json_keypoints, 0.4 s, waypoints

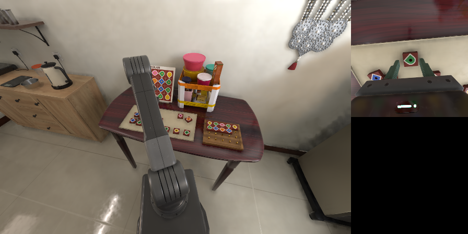R 696 85 43, 0 0 -100, -32 -95 0, 54. Base. Camera -87 -9 734, 70 -8 -71, -11 -99 0
{"arm": {"points": [695.9, 85.2, 162.8, 707.7, 120.3, 42.8, 683.6, 49.8, 42.9]}, "base": [0.0, 0.0, 0.000]}

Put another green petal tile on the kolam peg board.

{"arm": {"points": [695.3, 82.9, 162.3, 707.2, 118.3, 42.3, 683.2, 47.8, 42.3]}, "base": [-0.2, -0.1, 0.000]}
